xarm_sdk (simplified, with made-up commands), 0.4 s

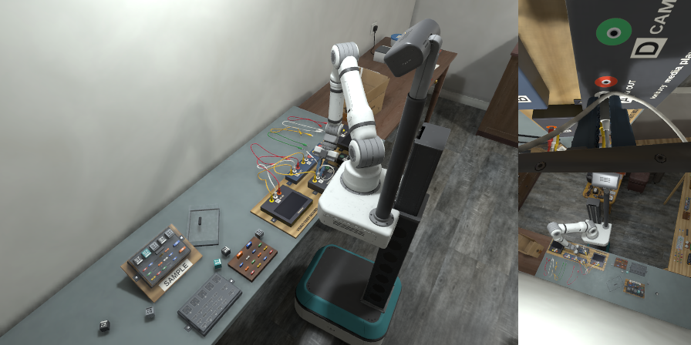R 279 -98 74, -1 66 -75, -100 -1 0, 9. Base. Camera -178 1125 1279, 40 -61 -68, -85 -52 -4
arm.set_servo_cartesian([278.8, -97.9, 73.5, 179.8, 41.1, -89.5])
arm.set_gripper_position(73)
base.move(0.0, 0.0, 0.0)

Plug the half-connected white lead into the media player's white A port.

arm.set_servo_cartesian([278.0, -97.9, 73.5, 179.4, 40.0, -89.7])
arm.set_gripper_position(189)
base.move(0.1, 0.0, 0.0)
